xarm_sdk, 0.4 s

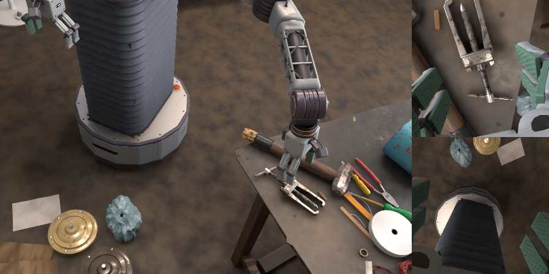R 504 60 259, 0 0 -100, 0 -100 0, 112. L 518 829 115, 6 16 -98, 95 -32 0, 88. Camera 1218 745 996, -61 -16 -78, -38 92 10
right.set_servo_cartesian([503.7, 60.2, 258.7, 179.9, 0.1, 0.0])
right.set_gripper_position(849)
left.set_servo_cartesian([517.8, 828.6, 115.0, 179.8, -10.0, 71.4])
left.set_gripper_position(668)

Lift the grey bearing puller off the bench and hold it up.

right.set_servo_cartesian([503.9, 60.4, 258.6, 179.9, 0.1, 0.0])
left.set_servo_cartesian([518.1, 831.5, 101.9, 179.8, -10.0, 71.4])
left.set_gripper_position(617)
